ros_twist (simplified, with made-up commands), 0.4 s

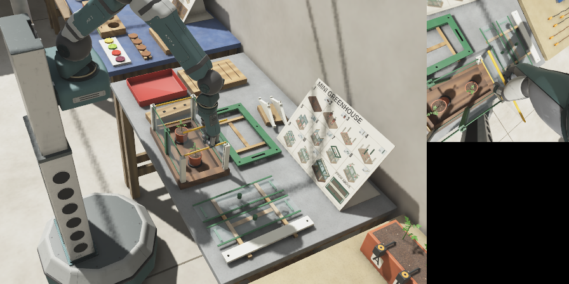R 355 -356 234, -18 61 -77, 19 -74 -64, 0, tips 26 64 112, 22 71 92, 5 69 99. Base. Camera -181 -1346 1233, 38 63 -68, 88 -47 5

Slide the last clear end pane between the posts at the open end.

twist: {linear: {x: -0.001, y: 0.000, z: -0.025}, angular: {x: 0.00, y: 0.00, z: 0.00}}
gripper: {position: 0.000}
thumb: {thumb_x: 0.000, thumb_y: 0.000, thumb_z: 0.000}
index: {index_x: 0.000, index_y: 0.000, index_z: 0.000}
middle: {middle_x: 0.000, middle_y: 0.000, middle_z: 0.000}
cmd_vel: {linear: {x: 0.000, y: 0.000}, angular: {z: 0.000}}
